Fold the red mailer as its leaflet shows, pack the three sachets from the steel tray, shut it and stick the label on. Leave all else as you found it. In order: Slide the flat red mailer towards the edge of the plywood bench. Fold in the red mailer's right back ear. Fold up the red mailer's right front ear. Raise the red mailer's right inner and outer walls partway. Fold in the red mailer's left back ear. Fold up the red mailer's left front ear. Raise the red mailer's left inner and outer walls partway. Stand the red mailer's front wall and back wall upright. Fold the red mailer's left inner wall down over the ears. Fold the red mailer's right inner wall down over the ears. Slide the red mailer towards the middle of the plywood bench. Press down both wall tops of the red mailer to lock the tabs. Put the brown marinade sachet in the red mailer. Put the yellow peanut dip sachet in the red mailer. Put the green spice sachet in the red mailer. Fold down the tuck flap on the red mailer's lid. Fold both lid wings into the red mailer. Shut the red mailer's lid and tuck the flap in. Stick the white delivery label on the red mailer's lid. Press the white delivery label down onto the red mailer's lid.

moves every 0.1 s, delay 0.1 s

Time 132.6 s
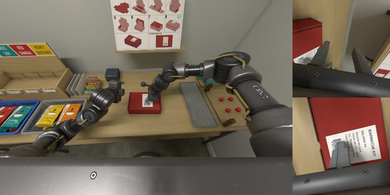C554 R500647347460592501501500600000e583560330 L465612353516557581509418556050e396621285 E500554

hold
hold
hold
hold
hold
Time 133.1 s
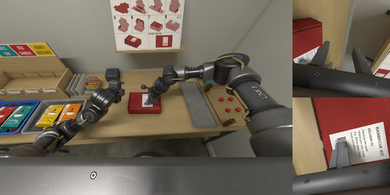C554 R501649346460592501501500600000e583561330 L465612353516557581509418556050e396621285 E500554

R500491500 L500500500500500500540
R502479500 L500500500500500500540
R513467500 L500500500500500500540
R527463499500499500540 L501499499500500500540
R540465499500499500540 L501499499500500500537
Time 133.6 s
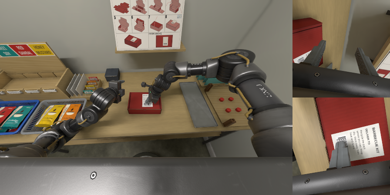C554 R504641346460592501501500600000e589553329 L465612353516557581509418556080e396621284 E500554

R548471499500500500540
R551476499499500500540
R551476499499500500540
R551476499499500500540e544480477
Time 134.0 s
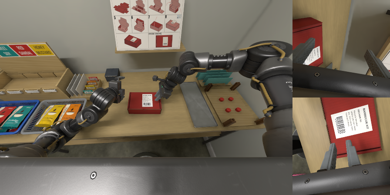C554 R522629345460591500500500600036e607545322 L465612353516557581509418556110e396621284 E500554

R549476499500500500540e540480476
R541481499500500500540
R530486500500500500538
R516493499
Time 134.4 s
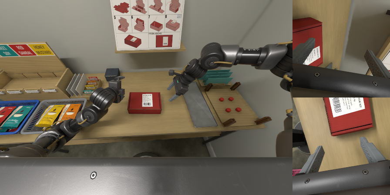C554 R540621345459591501501500600094e620539314 L465612353516557581509418556110e396621285 E500554

R505497500
R500500500
hold
hold
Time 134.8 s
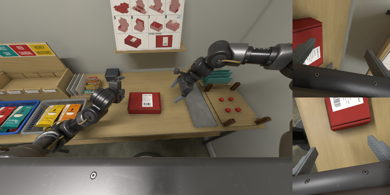C554 R543619345459591500500500600110e622539313 L465612353516557581509418556110e396621284 E500554

hold
hold
hold
hold
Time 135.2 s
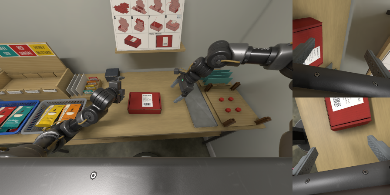C554 R543619345459591500501500600110e621539313 L465612353516557581509418556110e396621284 E500554

L500500500
hold
hold
hold
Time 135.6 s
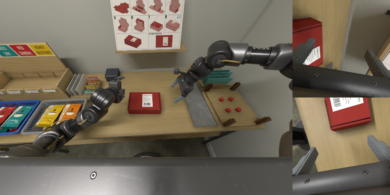C554 R543619345459591500501500600110e622539313 L465612353516557581509418556110e396621284 E500554

hold
hold
hold
hold
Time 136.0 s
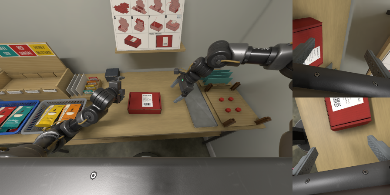C554 R543619345459591500501500600110e622539313 L465612353516557581509418556110e396621284 E500554

done
